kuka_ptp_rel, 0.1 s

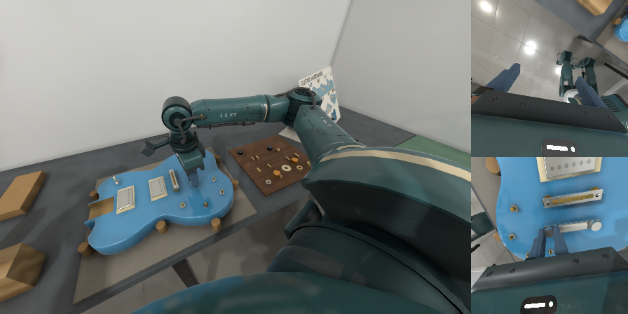R joints 89 50 -86 113 -89 93 164, 420 -194 68, 0 0 -100, 98 -19 0, 17. L joints 19 136 6 108 141 -100 17, 280 369 339, 0 0 -100, 0 -100 0, 110. Torso joints 344. Base. Head -43 39. Camera 92 -59 425, 56 -53 -63, -69 -73 0

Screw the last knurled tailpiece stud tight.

R: PTP_REL {A1 0.01, A2 -0.02, A3 -0.03, A4 0.04, A5 -0.11, A6 0.01, A7 -0.02}
R: GRIP(26.6)
